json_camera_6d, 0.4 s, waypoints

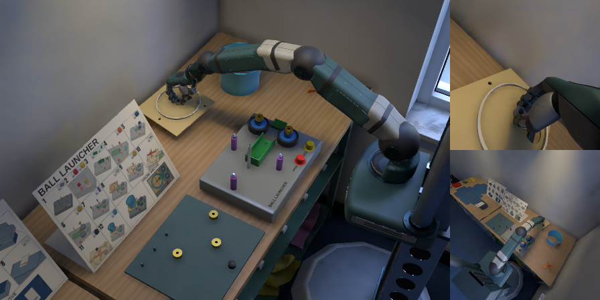R -164 -176 1985, -3 66 75, -86 -40 32, 16, tips 15 29 124, 25 61 126, 6 60 125. Base. Camera 2249, 0 -68 -74
{"arm": {"position": [-0.164, -0.176, 1.985], "rotation": [-0.506, 0.634, -0.584, -0.862, -0.397, 0.316], "gripper": 0.016, "thumb": [0.015, 0.029, 0.124], "index": [0.025, 0.061, 0.126], "middle": [0.006, 0.060, 0.125]}, "base": [0.000, 0.000, 0.000]}

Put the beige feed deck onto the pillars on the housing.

{"arm": {"position": [-0.153, -0.191, 1.959], "rotation": [-0.507, 0.634, -0.584, -0.861, -0.398, 0.317], "gripper": 0.001, "thumb": [0.017, 0.049, 0.118], "index": [0.022, 0.048, 0.122], "middle": [0.005, 0.052, 0.121]}, "base": [0.000, 0.000, 0.000]}
